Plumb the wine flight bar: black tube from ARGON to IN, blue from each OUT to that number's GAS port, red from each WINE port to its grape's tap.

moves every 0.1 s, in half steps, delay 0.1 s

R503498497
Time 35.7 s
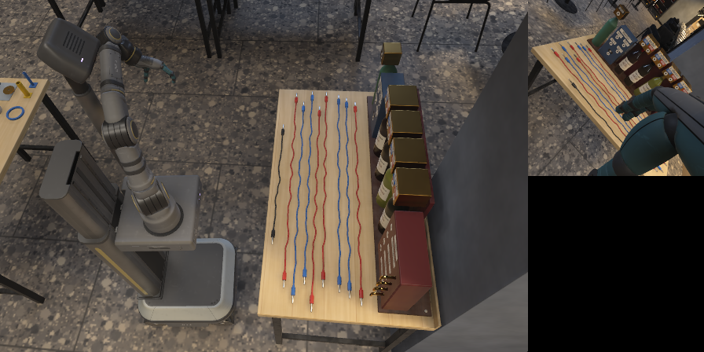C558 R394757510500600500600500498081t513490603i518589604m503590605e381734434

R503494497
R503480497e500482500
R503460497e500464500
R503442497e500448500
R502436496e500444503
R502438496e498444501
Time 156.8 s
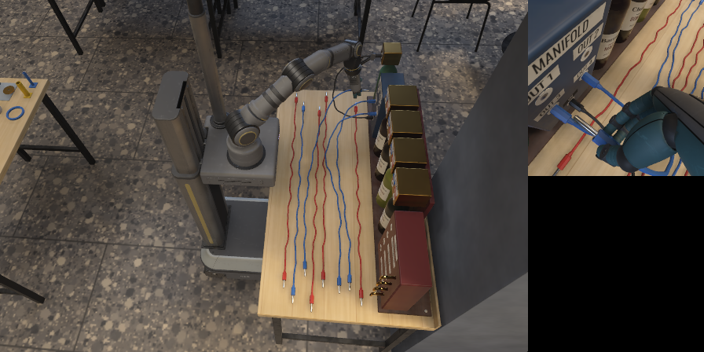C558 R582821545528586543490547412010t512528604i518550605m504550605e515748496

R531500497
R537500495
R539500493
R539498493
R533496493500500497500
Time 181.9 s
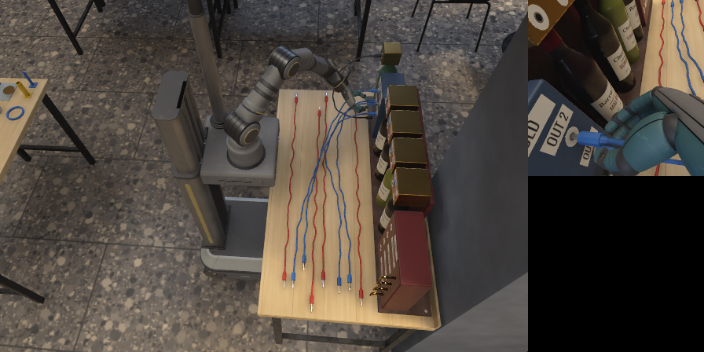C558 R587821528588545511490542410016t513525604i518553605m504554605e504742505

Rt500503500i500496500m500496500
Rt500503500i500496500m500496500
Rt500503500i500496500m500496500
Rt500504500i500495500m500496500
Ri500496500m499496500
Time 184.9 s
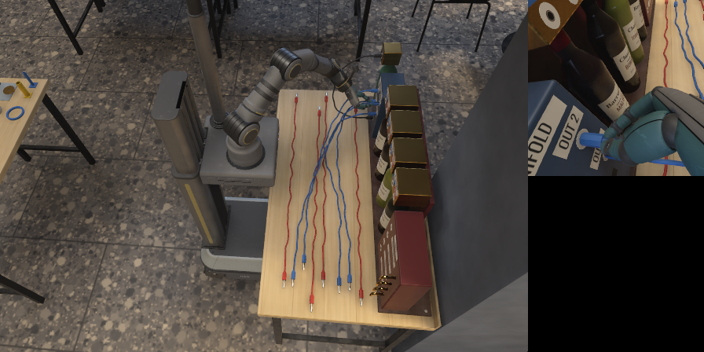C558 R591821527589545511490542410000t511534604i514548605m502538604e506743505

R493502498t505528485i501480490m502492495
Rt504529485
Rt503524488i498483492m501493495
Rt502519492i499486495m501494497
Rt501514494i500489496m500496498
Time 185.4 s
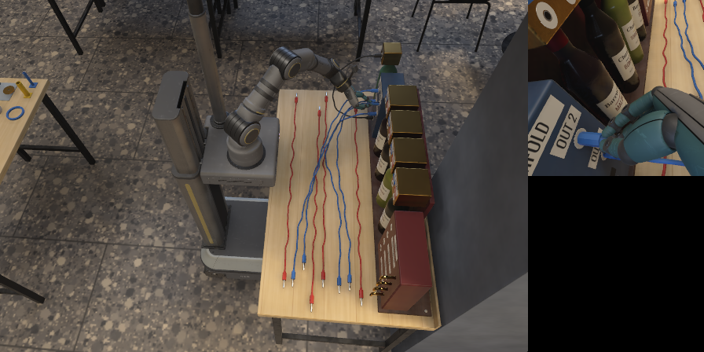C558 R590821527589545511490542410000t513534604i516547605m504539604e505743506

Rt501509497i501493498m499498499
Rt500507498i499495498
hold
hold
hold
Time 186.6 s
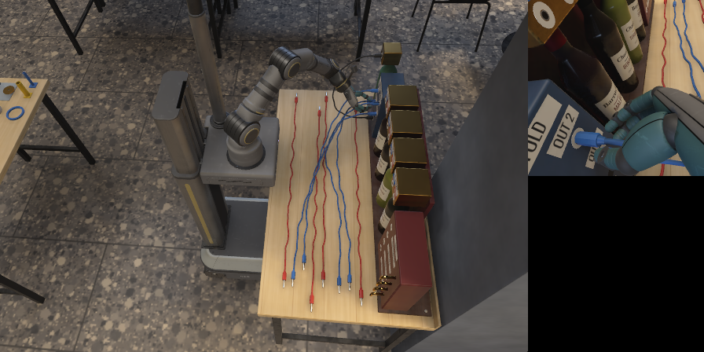C558 R590821528588545511490542410024t512521604i518558605m504557605e505742506

Rt500499500
R499496498
R496492498
R490484498500498500500
R479470494498496501500
R466458484495492504500
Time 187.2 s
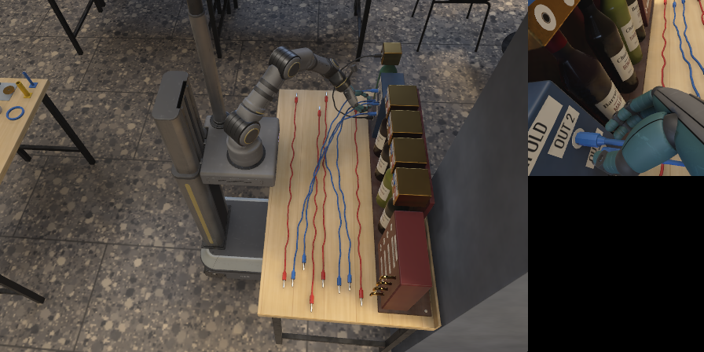C558 R589820528588545511490542410025t512521604i518557605m504558605e503741505

R450448469491488508500
R439446449485482510500
R429450429482476513500
R427458410479472515500
R426466397477470519500
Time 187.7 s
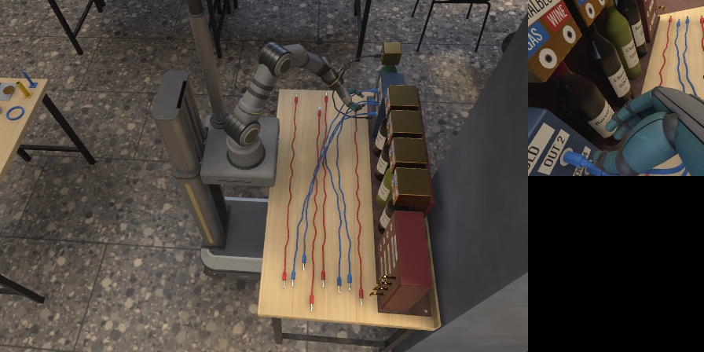C558 R578810520584551517499534406025t512521604i518557605m504558605e493727495

R430472392475472523500
R435478392474478528500
R442484400475482529500
R451488411478488529500
R462492427481490527500
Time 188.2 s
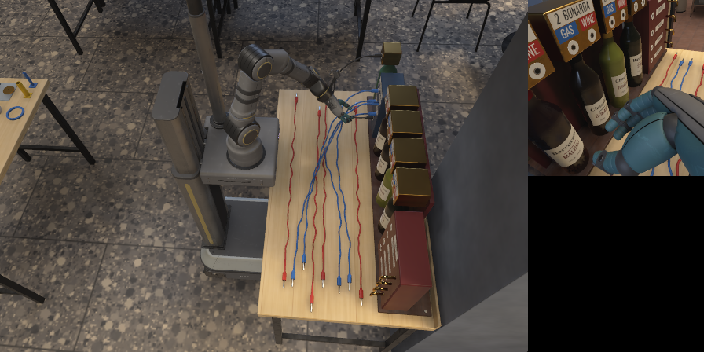C558 R564806499571567521511518402025t512521604i518557605m504558605e478718481

R473494447486494520500
R483496464490496513500
hold
hold
R499500496
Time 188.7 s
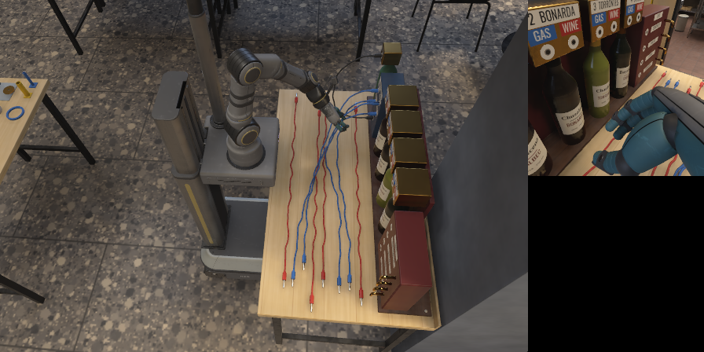C558 R559805491562576518514512402025t512521604i518557605m504558605e473717477

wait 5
R503500497
hold
hold
R502500499
hold
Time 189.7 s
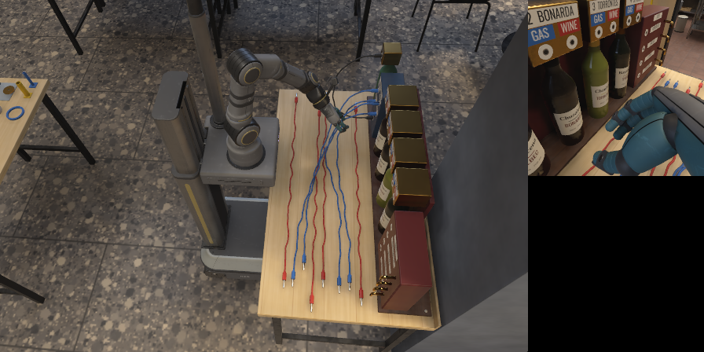C558 R559805490562577518514512402025t512521604i518557605m504558605e474717477

hold
R502500499498500501500
R505504493498498504500
R513512481496494508500
R523522465494488515500
R533534446491482521500
R539546425489474527500
R542558404486468533500
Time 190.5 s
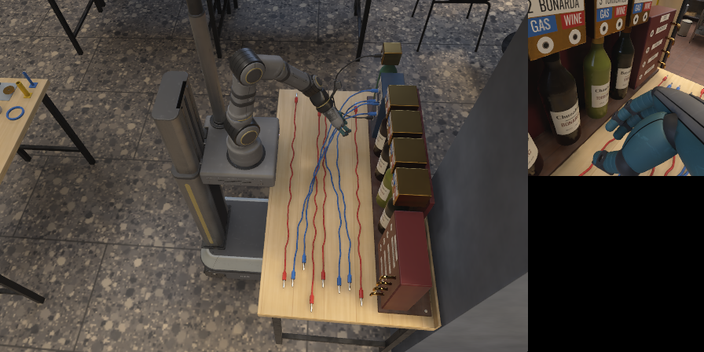C558 R563810483552583519521509403025t512521604i518557605m504558605e478718477

R540566380486460536500
R532572355485452538500
R520574331485446538500e565522459
R501578311484440537500
R476578295483436533500
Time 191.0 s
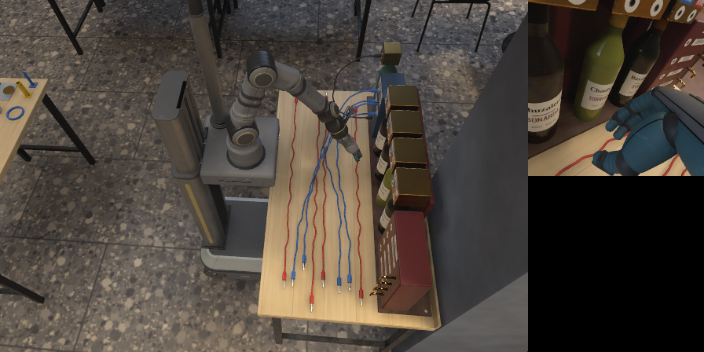C558 R568823459525595521546508411025t512521604i518557605m504558605e490722473

R450576286482432528500
R422572283482430523500e545536410
R396568290480430517500e531538400
R375562302479434512500e516540395
R359556320477436507500e502540394
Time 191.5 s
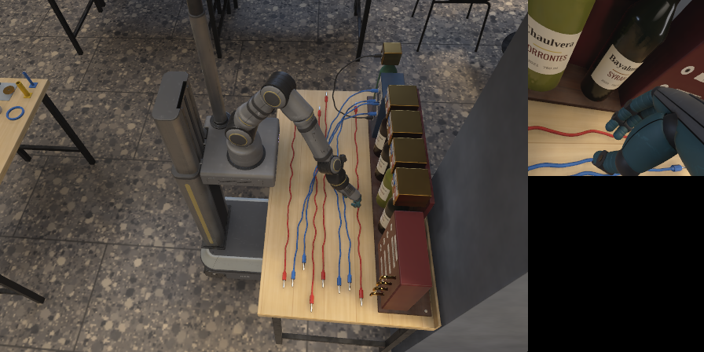C558 R553840413498599513582509444025t512521604i518557605m504558605e499729455

R352550343476440502500e492542397
R349544368476444499500e480540405
R356536394475452498500e473536415
R368530418477458498500e471532428
R389524439479466497500
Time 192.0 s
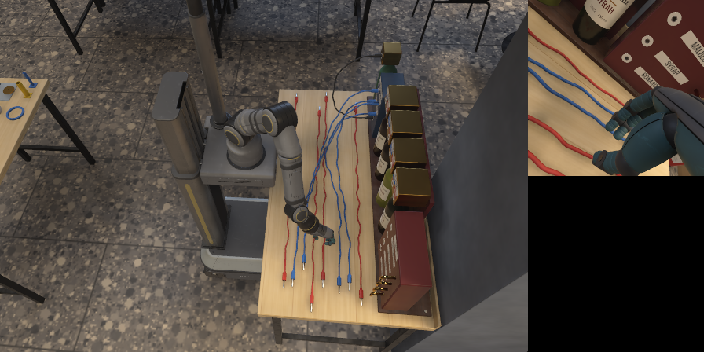C558 R524849386496600494597503477025t512521604i518557605m504558605e496737436

R411518457485474497500
R438512473489484499500
R464506486494490500500
R485502494497496500500
hold
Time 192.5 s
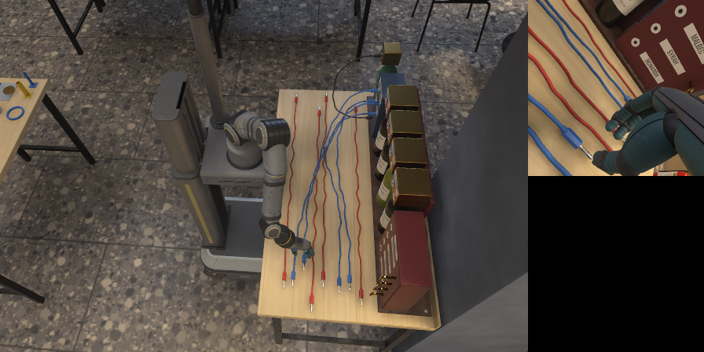C558 R512851380498599487599500489025t512521604i518557605m504558605e492740430

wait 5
R501498502
hold
hold
hold
R505510503
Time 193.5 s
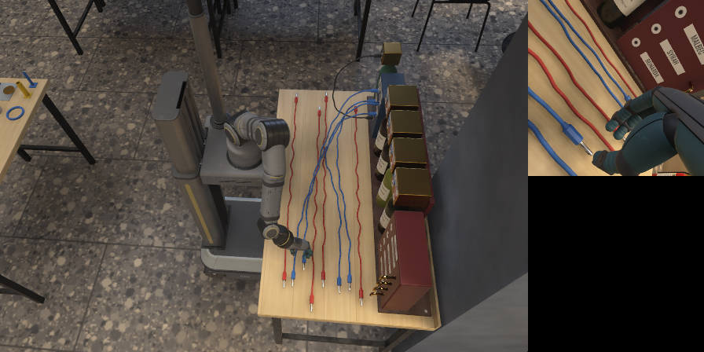C558 R511851380498599486599500489025t512521604i518557605m504558605e492740430

R511520507500498500500
R517540511
R520554514500496500500
R521566516
R520570514
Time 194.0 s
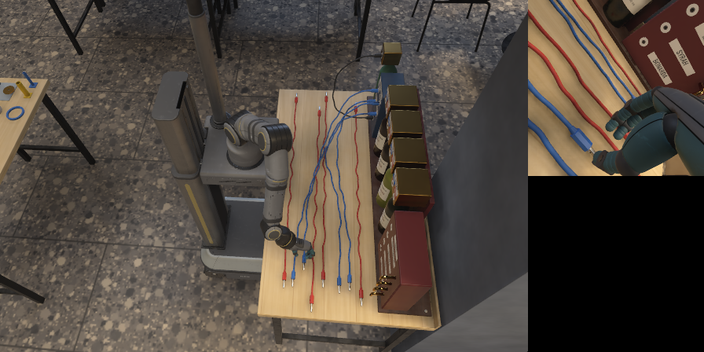C558 R514859382499599486600500491025t512521604i518557605m504558605e495744427

R516564510
R510552505
R505536503
R503522500
hold
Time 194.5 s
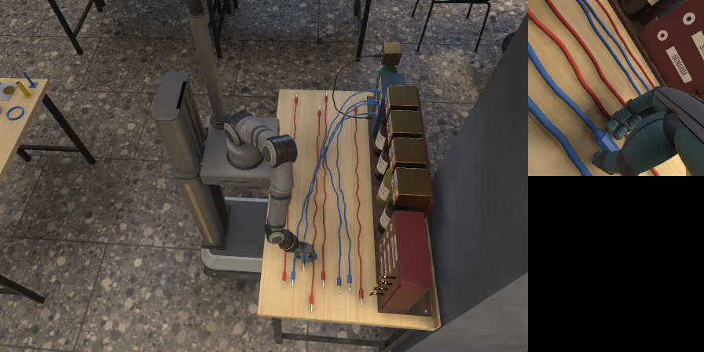C558 R516868383499599486600500491024t512521604i518557605m504558605e497752423

hold
Rt500503500i500498500m500497500
Rt500505500i500496500m500495500
Rt500506500m500495500
Rt500505500i500496500m500495500
Rt500505500i500495500m500495500
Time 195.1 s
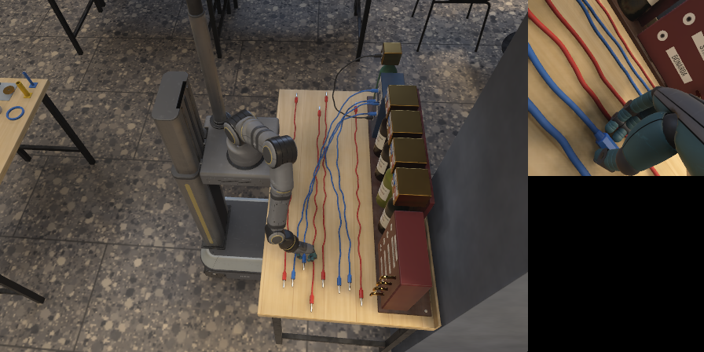C558 R517868383500599486600499491016t512525605i518555605m504552606e497752423

Rt500505500m500494500
Rt501500500i500494500m500499500
Ri500493500m500500499
Rt500500499i500492499
Ri500491499
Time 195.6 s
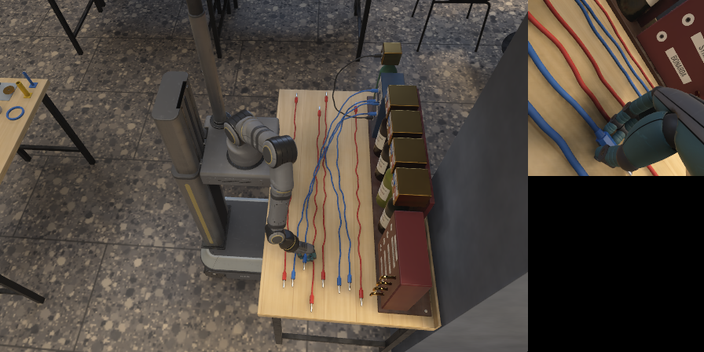C558 R517868383500599486600499491014t513525605i518553607m504551606e497752423

Ri500490499
Ri500490499
Rt501509498i500491496m500497499
Rt502516495i499487494m500495498
Rt502521492i499483492m500493497
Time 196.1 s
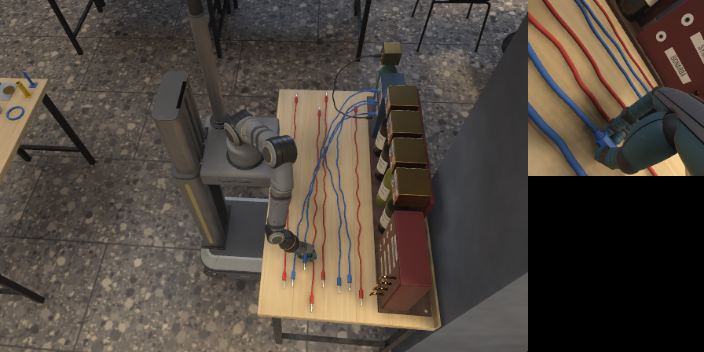C558 R517868383500599486600499491010t513527604i518549607m504550605e497752423

hold
R496508501500498503500t502519493
hold
hold
R496508501500500503500
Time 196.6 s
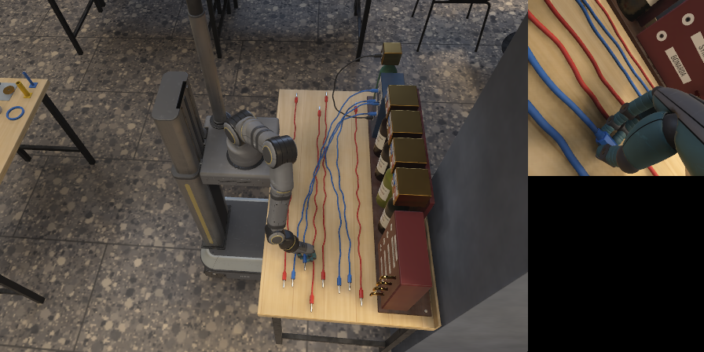C558 R517868383500599486600499491009t513527604i520548606m504550605e497752423

hold
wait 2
R497502503t503520492
R497494503
R498472504500496503500
R500446506500492503500
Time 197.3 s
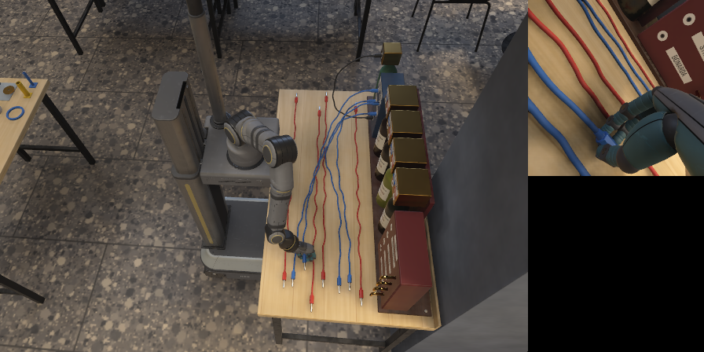C558 R516867383499599486600500491009t513527604i521548606m504550605e497751424

R505416512498484504500t503514496i496488495m500495498
R507394520498476504500
R511380532497468505500t504515495
R515372545497464505500t503518494i499486495
R518374558497462505500t503520492i499485494m501495498
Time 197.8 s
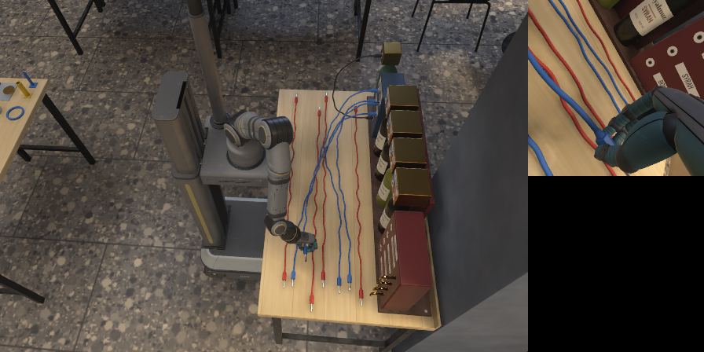C558 R518847388499599483600503508010t514526604i518549606m503548604e493736435

R524378572497460505500t502521492
R528386583498460507500i499484493
R532394594498460507500
R534404602498460507500
R536410608498460507500
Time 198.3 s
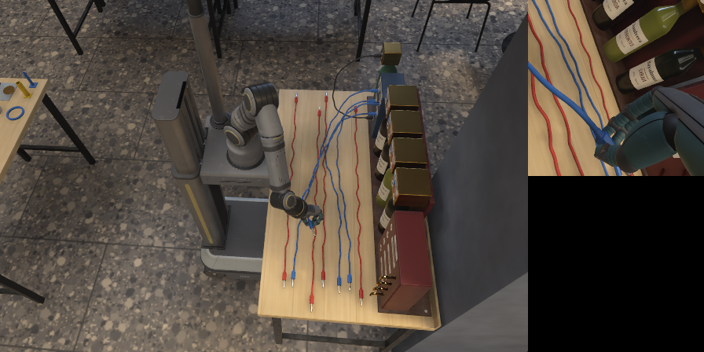C558 R523825404500598480594507534009t514527604i519548606m504549605e482721454

R540418613498460507500
R541422617498460507500
R544430620496458508500
R546436623496458508500
R548442625496460508500
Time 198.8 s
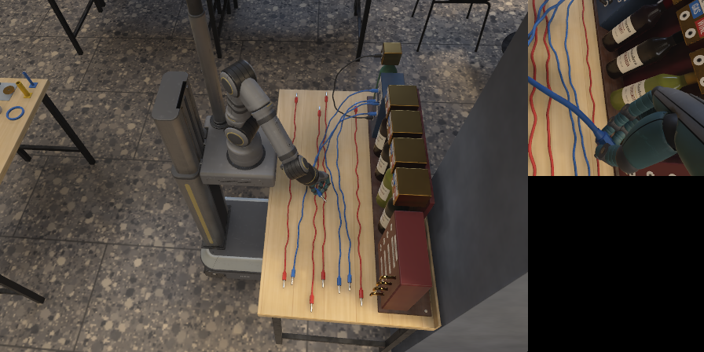C558 R532808430501597477578513561009t514527604i519548606m504549605e467717467

R549446626497460505500
R550450628497460505500t502519493i498486494m499496498
R551454629497460505500t502520492i498485493m500495498
R551458629497462505500t502521492m500495498
R554462630495462504500
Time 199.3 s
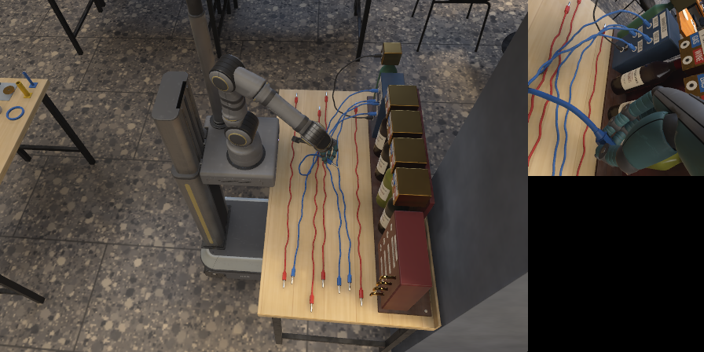C558 R541799453503597475561518577009t513527604i518549606m504549605e461717471

R556466628495462504500
R559470628497460503500
R561474629497460505500
R564478629497460505500
R567482626497462505500
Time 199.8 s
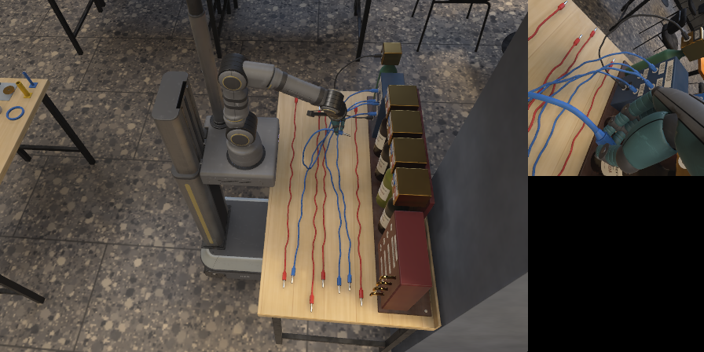C558 R554793481507596472534524591009t513527604i518549606m504549605e469717471

R570488624498462504500
R571492615498466504500
R572498604498470504500
R571504587498478501500
R569508570500484500500
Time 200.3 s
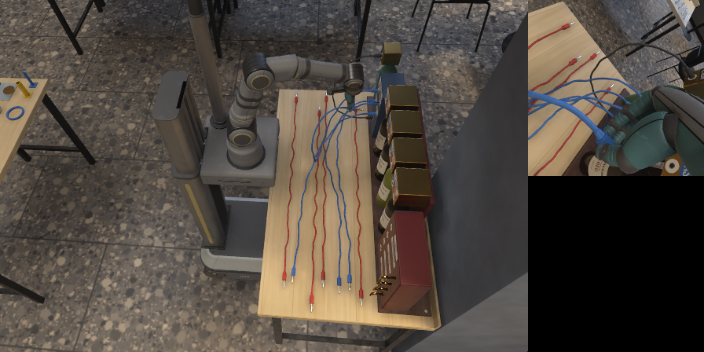C558 R568792503510596472514526595009t513527604i518549606m504549605e487720474

R561510551
R552512534500494500500
R538510520
R526508509
hold
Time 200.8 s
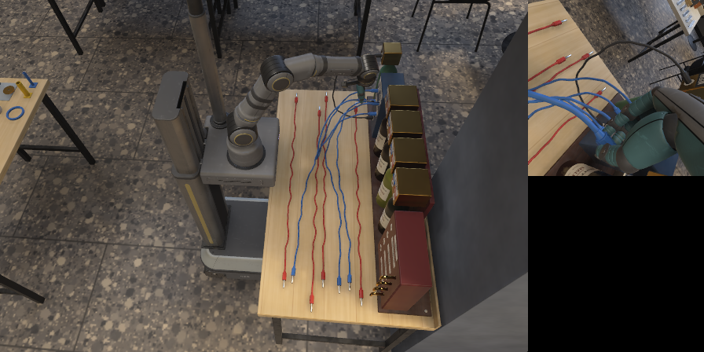C558 R577794509511596472510527596009t513527604i518549606m504549605e498726477

Rt502515495i499489496m500497498
hold
R502498499
Rm500496499
hold
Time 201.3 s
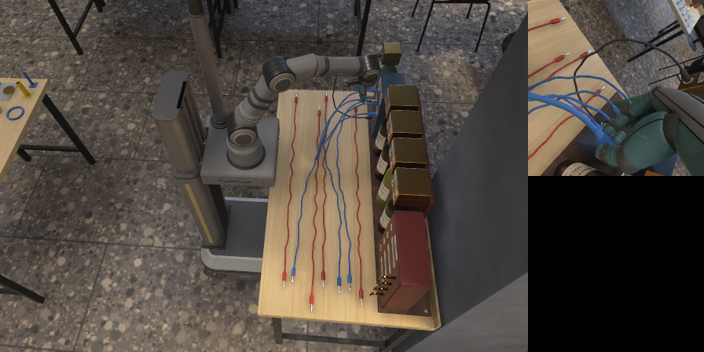C558 R577794510511596473510526596010t513527604i518549606m504550605e499726477

hold
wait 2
R497500497
hold
hold
R500498497
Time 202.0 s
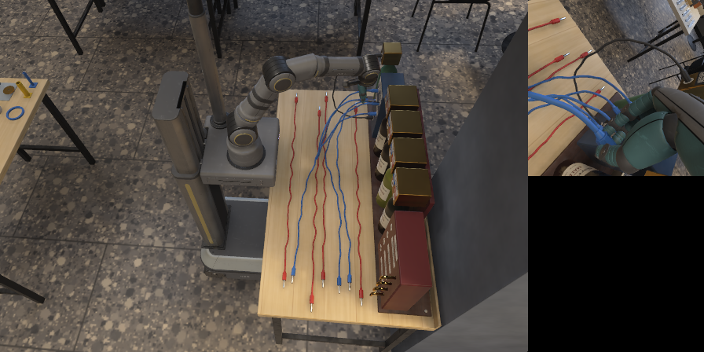C558 R577794509511596473510526596010t513527604i518549606m504550605e499726477

hold
hold
hold
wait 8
R504498499
R512498498502500499500
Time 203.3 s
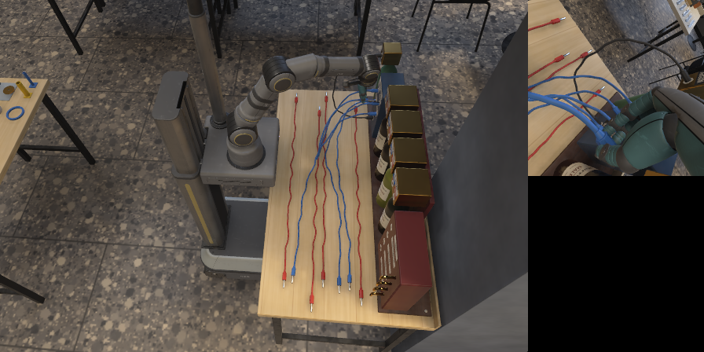C558 R577794509511596473510526596010t513527604i518549606m504550605e499726477

R520498496500500497500
R529498497502500496500
R535498494500498494500
R537498495
R535498494t501516495i499488496m500495498
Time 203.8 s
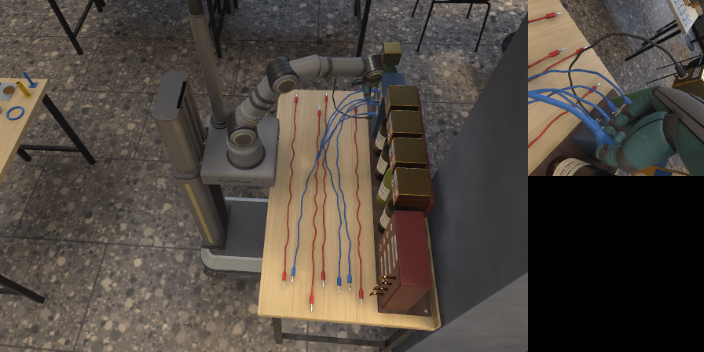C558 R583794509514595473510526596010t513527604i518549606m504550605e502728477

R532498494
R527500495t502518494i499486495
R527500495t502515495i499488496
R525500495501500502500
R520500496
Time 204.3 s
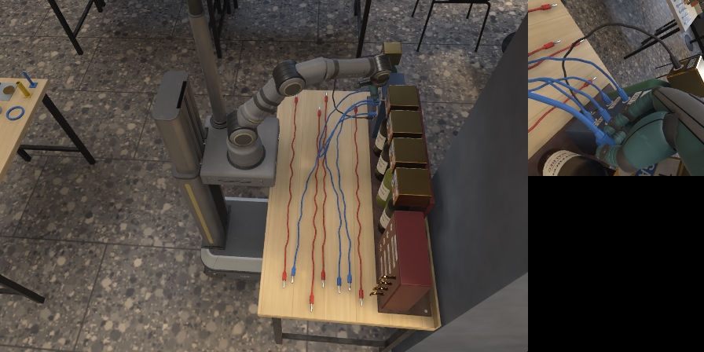C558 R589794508513595473510526596010t513527604i518549607m504549605e507732477

R517500496t501516494i499487495
R515498496500502500500t501518493i499486494
Rt501519492i499485493m500494497
Rt501520492i499484493
R503500497
